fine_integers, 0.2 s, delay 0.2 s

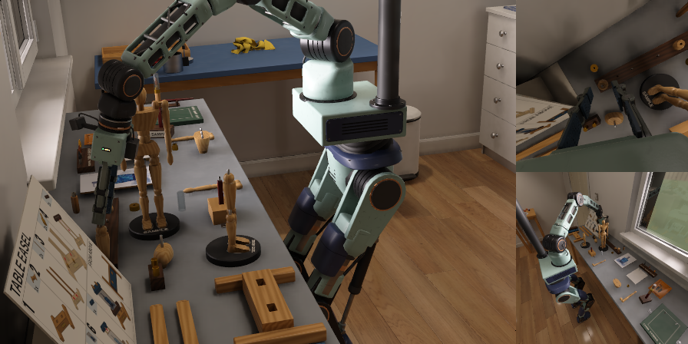R 624 330 133, 25 -6 -97, -26 -97 0, 45. Base. Camera 561 1679 723, -18 -91 -37, -98 21 -5
62423,32982,13312,30584,-4023,3995,4492,0,0,0

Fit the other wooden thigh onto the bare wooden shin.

63163,32780,7689,30578,-4028,3987,4493,1,-8,0
